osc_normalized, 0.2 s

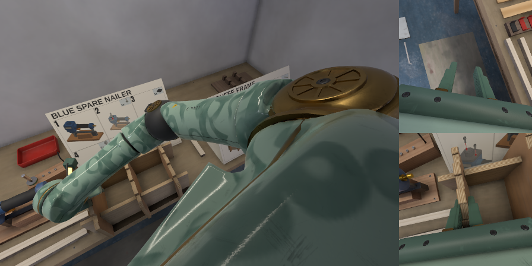R 493 -45 131, 46 -22 -86, -44 -90 0, 12. L 343 412 180, 47 33 -82, 58 -82 0, 33. Base. Head -54 52. Camera 67 -61 726, 36 -51 -78, -81 -58 0

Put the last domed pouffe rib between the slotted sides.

[0.003, -0.001, -0.004, 0.000, 0.000, 0.000, 0.35, 0.000, 0.000, 0.000, 0.000, 0.000, 0.000, 0.40, 0.000, 0.000, 0.000, 0.000, 0.000]
